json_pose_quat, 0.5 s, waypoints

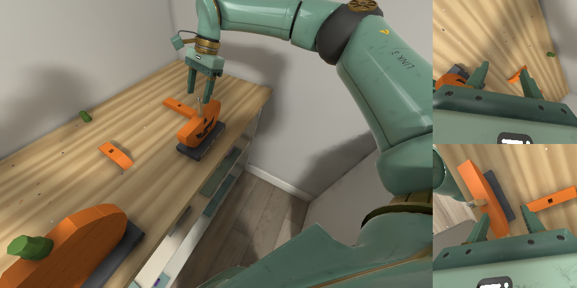R 611 -187 150, -10 31 -94, 95 30 -1, 64. L 473 308 269, 33 5 -94, 88 -37 29, 63. Base. Camera 182 -34 459, 56 -28 -78, -45 -89 0
{"right": {"position": [0.611, -0.187, 0.150], "rotation": [0.137, -0.584, -0.794, -0.097], "gripper": 0.064}, "left": {"position": [0.473, 0.308, 0.269], "rotation": [0.075, 0.814, 0.555, 0.154], "gripper": 0.063}, "base": [0.000, 0.000, 0.000]}

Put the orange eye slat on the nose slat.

{"right": {"position": [0.661, -0.175, 0.147], "rotation": [0.113, -0.780, -0.598, -0.145]}}
